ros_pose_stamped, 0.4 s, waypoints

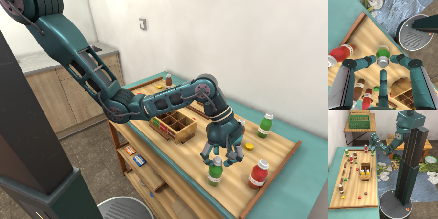R 126 -492 132, 0 0 -100, 25 97 0, 38, tips 0 -27 152, 24 14 152, -24 14 152. Base. Camera -266 -475 577, 76 31 -57, 35 -94 -4
pose: {position: {x: 0.1259, y: -0.4922, z: 0.1324}, orientation: {x: -0.128, y: -0.992, z: -0.002, w: 0.001}}
gripper: {position: 0.0384}
thumb: {thumb_x: 0.0000, thumb_y: -0.0275, thumb_z: 0.1525}
index: {index_x: 0.0237, index_y: 0.0137, index_z: 0.1524}
middle: {middle_x: -0.0239, middle_y: 0.0138, middle_z: 0.1523}
base: {forward: 0.0000, left: 0.0000, turn_left: 0.000}

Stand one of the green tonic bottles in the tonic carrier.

pose: {position: {x: 0.1261, y: -0.4921, z: 0.1294}, orientation: {x: -0.128, y: -0.992, z: -0.002, w: 0.001}}
gripper: {position: 0.0284}
thumb: {thumb_x: 0.0000, thumb_y: -0.0225, thumb_z: 0.1525}
index: {index_x: 0.0197, index_y: 0.0117, index_z: 0.1524}
middle: {middle_x: -0.0199, middle_y: 0.0118, middle_z: 0.1523}
base: {forward: -0.0002, left: 0.0000, turn_left: 0.000}
